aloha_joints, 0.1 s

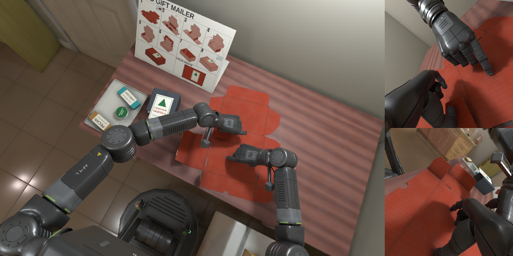R joints 60 42 -65 69 105 -77 -84, 496 -224 905, 4 1 -100, -18 98 0, 65, tips 16 -8 123, 16 101 125, 6 43 75, -10 40 66, -22 39 60. L joints 72 -5 -83 39 96 -41 -45, 591 -140 915, 15 -9 -98, -27 95 -13, 26, tips 15 -18 107, 16 -75 107, 6 -43 74, -10 -40 66, -21 -39 60. Torso joints 369. Base. Camera 273 -99 1870, 26 12 -96, 44 -90 1
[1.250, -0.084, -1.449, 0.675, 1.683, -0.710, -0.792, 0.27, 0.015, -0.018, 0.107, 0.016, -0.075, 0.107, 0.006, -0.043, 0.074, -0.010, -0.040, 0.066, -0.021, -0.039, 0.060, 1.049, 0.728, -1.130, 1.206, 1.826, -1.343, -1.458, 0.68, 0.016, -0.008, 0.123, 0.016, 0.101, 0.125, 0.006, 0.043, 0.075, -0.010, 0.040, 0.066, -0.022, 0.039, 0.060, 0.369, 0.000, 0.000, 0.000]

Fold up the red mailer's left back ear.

[1.235, -0.104, -1.490, 0.665, 1.617, -0.643, -0.742, 0.29, 0.015, -0.017, 0.107, 0.016, -0.075, 0.108, 0.006, -0.043, 0.074, -0.010, -0.040, 0.066, -0.020, -0.039, 0.060, 1.041, 0.722, -1.140, 1.193, 1.810, -1.338, -1.468, 0.52, 0.015, -0.008, 0.122, 0.016, 0.091, 0.127, 0.006, 0.043, 0.075, -0.010, 0.040, 0.067, -0.021, 0.039, 0.060, 0.369, 0.000, 0.000, 0.000]
